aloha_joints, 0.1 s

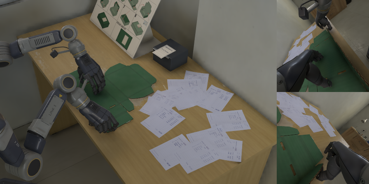R joints -2 19 -27 95 -36 -104 74, 478 -173 8, 6 -9 -99, 56 -82 11, 29, tips 16 17 107, 16 77 108, 6 44 75, -10 40 66, -22 39 60. L joints 24 47 -49 69 65 -80 -58, 541 72 17, 2 -1 -100, -18 98 -1, 84, tips 15 2 125, 21 -97 125, 4 -96 125, -12 -97 122, -28 -97 106. Torso joints 493. Base. Camera 65 -1042 1060, 41 62 -67, 84 -55 0
[0.411, 0.812, -0.847, 1.199, 1.133, -1.396, -1.004, 0.87, 0.015, 0.002, 0.125, 0.021, -0.097, 0.125, 0.004, -0.096, 0.125, -0.012, -0.097, 0.122, -0.028, -0.097, 0.106, -0.041, 0.328, -0.478, 1.656, -0.621, -1.816, 1.285, 0.30, 0.016, 0.017, 0.107, 0.016, 0.077, 0.108, 0.006, 0.044, 0.075, -0.010, 0.040, 0.066, -0.022, 0.039, 0.060, 0.493, 0.000, 0.000, 0.000]

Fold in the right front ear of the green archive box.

[0.399, 0.815, -0.859, 1.177, 1.121, -1.404, -1.001, 0.87, 0.015, 0.003, 0.125, 0.021, -0.097, 0.125, 0.006, -0.095, 0.127, -0.012, -0.097, 0.122, -0.028, -0.097, 0.106, -0.055, 0.404, -0.462, 1.561, -0.586, -1.792, 1.298, 0.29, 0.017, 0.017, 0.107, 0.016, 0.077, 0.108, 0.006, 0.044, 0.075, -0.010, 0.040, 0.067, -0.021, 0.040, 0.059, 0.492, 0.000, 0.000, 0.000]
